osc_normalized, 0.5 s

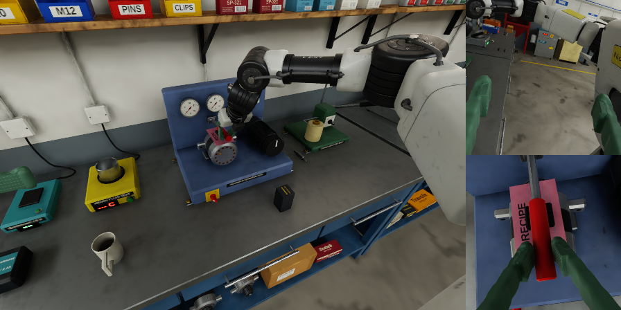R 761 -280 160, 56 0 -83, 0 -100 0, 22. L 377 158 390, -17 -98 -9, -98 16 8, 124. Camera 141 -35 589, 72 -31 -62, -40 -92 0

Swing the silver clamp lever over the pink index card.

[-0.006, 0.000, -0.056, 0.000, 0.032, 0.002, 0.80, 0.000, 0.000, 0.000, 0.000, 0.000, 0.000, -1.00]
